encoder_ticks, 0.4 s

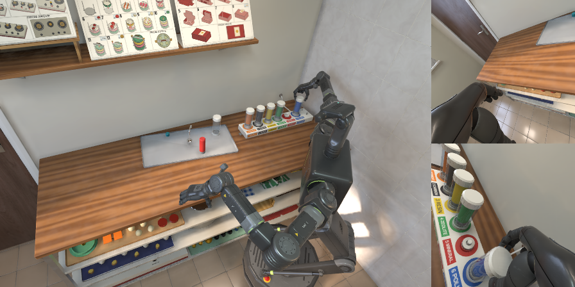R joints 110 102 -83 30 99 -82 -63, 140 -848 1013, 0 0 -100, 98 -19 0, 54, tips 15 8 124, 24 78 126, 6 78 126, -10 40 66, -21 39 60. L joints 118 66 -100 103 81 -71 38, 509 338 1110, 0 0 -100, -100 0 0, 96, tips 15 12 123, 21 -106 124, 4 -106 125, -13 -107 122, -28 -104 102. Torso joints 303. Base. Camera 267 958 2064, 20 -71 -68, -95 -31 4
3296,3210,1109,2388,3178,1119,1329,54,15,8,124,24,78,126,6,78,126,-10,40,66,-21,39,60,3386,2803,905,3215,2966,1241,2483,96,15,12,123,21,-106,124,4,-106,125,-13,-107,122,-28,-104,102,303,0,0,2048

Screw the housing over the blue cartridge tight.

3296,3210,1109,2388,3177,1119,1329,37,16,26,123,23,70,125,6,71,124,-10,40,63,-20,40,56,3386,2803,905,3215,2966,1241,2483,96,15,12,123,21,-106,124,4,-106,125,-13,-107,122,-28,-104,102,303,0,0,2048
